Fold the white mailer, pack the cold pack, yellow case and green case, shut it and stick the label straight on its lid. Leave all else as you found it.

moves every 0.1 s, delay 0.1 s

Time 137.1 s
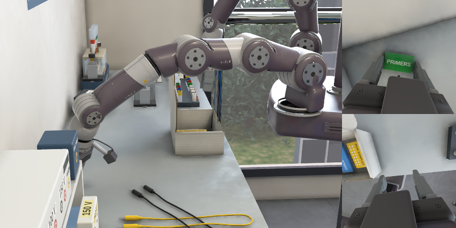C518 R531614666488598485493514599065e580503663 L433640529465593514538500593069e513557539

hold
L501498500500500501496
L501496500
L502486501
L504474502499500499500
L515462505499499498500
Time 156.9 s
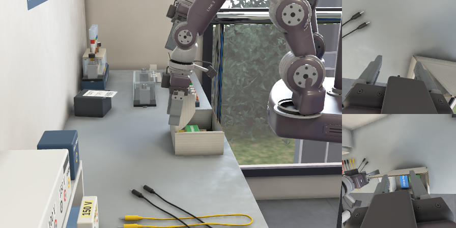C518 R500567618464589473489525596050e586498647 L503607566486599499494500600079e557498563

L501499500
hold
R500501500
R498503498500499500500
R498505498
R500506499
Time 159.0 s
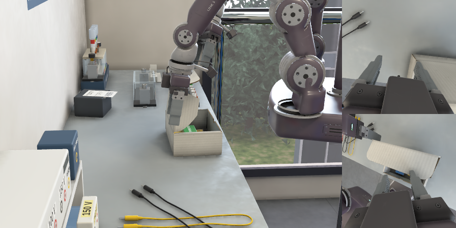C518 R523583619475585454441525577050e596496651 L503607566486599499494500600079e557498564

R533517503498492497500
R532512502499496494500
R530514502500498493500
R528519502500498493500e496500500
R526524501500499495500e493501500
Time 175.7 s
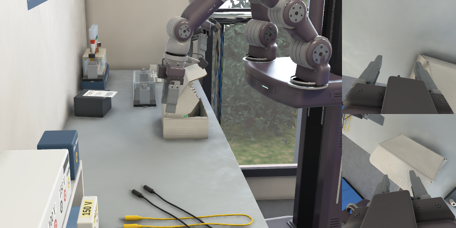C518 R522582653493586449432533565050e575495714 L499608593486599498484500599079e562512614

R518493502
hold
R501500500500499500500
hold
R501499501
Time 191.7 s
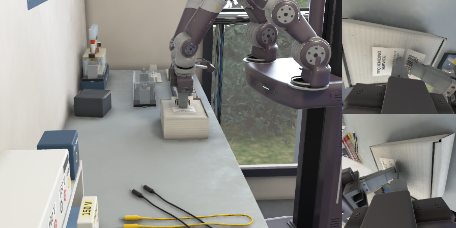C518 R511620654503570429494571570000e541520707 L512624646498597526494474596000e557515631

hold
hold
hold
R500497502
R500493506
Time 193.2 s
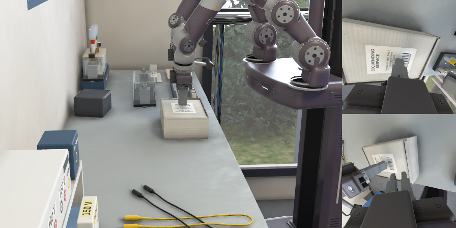C518 R510608674503584446495554584013e552507715 L511622652498597526493474596000e558514635

R501499502502500500500 L500512506
R501500499 L501507499
hold
hold
L501501499
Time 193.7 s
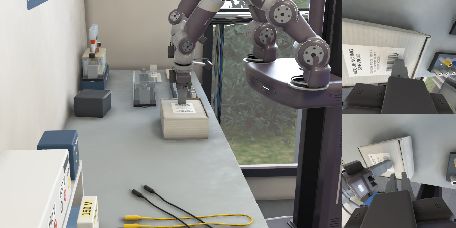C518 R511607677503586450495550586013e553506716 L511624658498597526493474596000e557516638

L501495499
L502490489
L503488472
L504493458
L504500454
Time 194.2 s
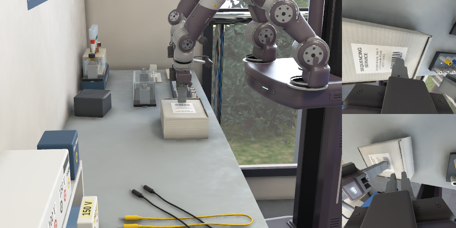C518 R510607677504586450495550586013e553506716 L511621653498597526493474596000e559514635

L504507463
L502513481
L501513494
L501507500
hold
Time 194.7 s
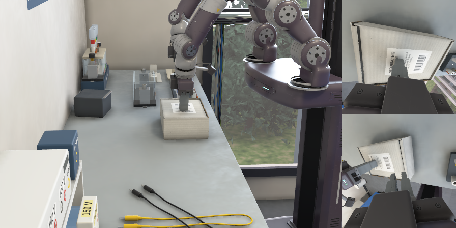C518 R511607676503586450495550586013e553505716 L512624639498596527493473596000e557515627

hold
L501500500
L501490500
L501486500
L502489500
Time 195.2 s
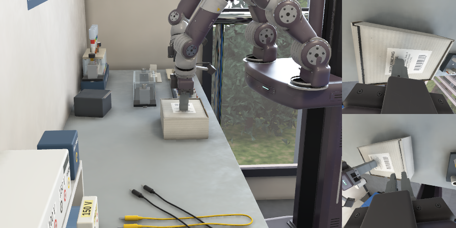C518 R510607676504586450495550586013e553506716 L512623639498597526493474596000e558514627

hold
hold
hold
R503497505502500500540 L502486496500500500540
R506494510504500501540 L504472489500500501540
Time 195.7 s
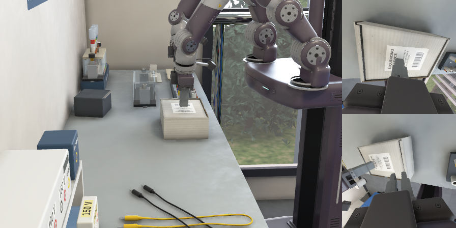C518 R510607676504586450495550586013e553506716 L512620639498597526493474596000e560513628

R508491515506500501536 L509467474500500502540
R509490517507500500500 L513470460500500503536
R509490519508500500500 L515476450501500504500
R509490519508500500500 L516482446501500504500
R508491518508499501500 L516485446500500504500
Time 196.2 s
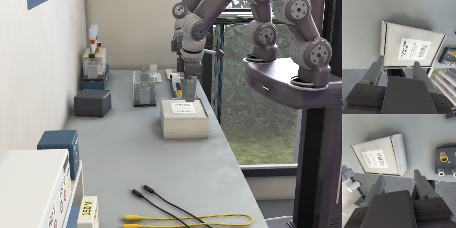C518 R514603684503591459495542591070e560502718 L517606624494596527494473596070e571505621

R507492516507499501500 L515486449499500503500
R506493513505500500500 L513489459499501502500
R504495509504500500500 L509493471500501502500
R503498505 L505496484
R502499502
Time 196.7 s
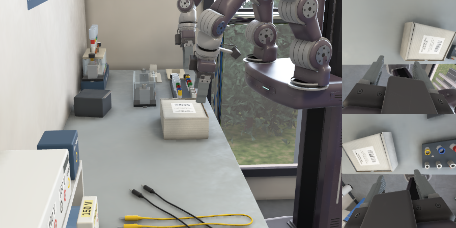C518 R517599691502595468494532595070e566499719 L523600601489595528497471596070e578503612

hold
R501499501
hold
hold
hold
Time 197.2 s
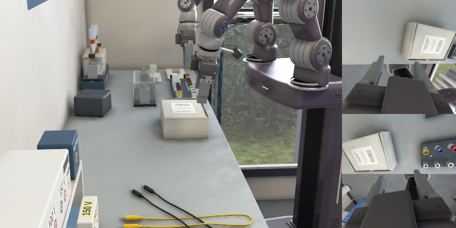C518 R517599692502595469494531595070e567499719 L524600600489595528497472596070e578503612

R501499501
hold
hold
hold
hold
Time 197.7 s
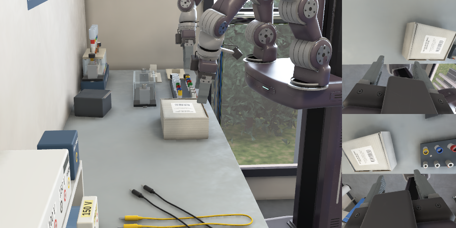C518 R517599692502595469494531595070e567499719 L524600600489595528497472596070e578503612

done
